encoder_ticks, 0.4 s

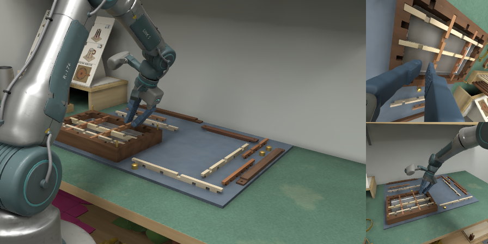R joints -9 28 98 31 54 -10, 579 192 91, 1 42 -91, -1 91 42, 13. Torso joints 78. Base. Camera -363 -600 506, 80 51 -32, 55 -83 6
1944,2364,3163,2398,2658,1937,13,78,0,0,2048

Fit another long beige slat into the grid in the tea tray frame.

2069,2394,3107,2369,2732,1851,13,78,0,0,2048
